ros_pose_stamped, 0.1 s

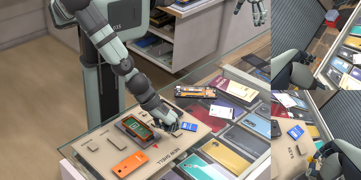R 552 -82 42, -1 3 -100, 79 61 1, 4, tips 15 26 90, 16 50 92, 5 37 55, -8 35 50. L 462 281 317, 0 0 -100, -100 0 0, 81, tips 13 10 103, 18 -89 104, 3 -89 105, -11 -90 102. Base. Camera 1192 -572 818, -69 40 -61, 50 87 0
right_pose: {position: {x: 0.5521, y: -0.0818, z: 0.0421}, orientation: {x: -0.443, y: -0.896, z: -0.012, w: 0.010}}
right_gripper: {position: 0.0045}
right_thumb: {thumb_x: 0.0147, thumb_y: 0.0265, thumb_z: 0.0905}
right_index: {index_x: 0.0156, index_y: 0.0497, index_z: 0.0921}
right_middle: {middle_x: 0.0053, middle_y: 0.0374, middle_z: 0.0552}
right_ring: {ring_x: -0.0084, ring_y: 0.0346, ring_z: 0.0497}
left_pose: {position: {x: 0.4623, y: 0.2811, z: 0.3170}, orientation: {x: 0.707, y: -0.707, z: 0.000, w: 0.001}}
left_gripper: {position: 0.0806}
left_thumb: {thumb_x: 0.0126, thumb_y: 0.0103, thumb_z: 0.1033}
left_index: {index_x: 0.0177, index_y: -0.0890, index_z: 0.1043}
left_middle: {middle_x: 0.0034, middle_y: -0.0895, middle_z: 0.1053}
left_ring: {ring_x: -0.0106, ring_y: -0.0901, ring_z: 0.1021}
base: {forward: 0.0000, left: 0.0000, turn_left: 0.000}

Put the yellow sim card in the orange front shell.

right_pose: {position: {x: 0.5403, y: -0.0899, z: 0.0424}, orientation: {x: -0.297, y: -0.955, z: -0.014, w: 0.003}}
right_gripper: {position: 0.0000}
right_thumb: {thumb_x: 0.0151, thumb_y: 0.0303, thumb_z: 0.0890}
right_index: {index_x: 0.0160, index_y: 0.0466, index_z: 0.0903}
right_middle: {middle_x: 0.0053, middle_y: 0.0369, middle_z: 0.0559}
right_ring: {ring_x: -0.0083, ring_y: 0.0341, ring_z: 0.0501}
left_pose: {position: {x: 0.4623, y: 0.2813, z: 0.3170}, orientation: {x: 0.707, y: -0.707, z: 0.000, w: 0.001}}
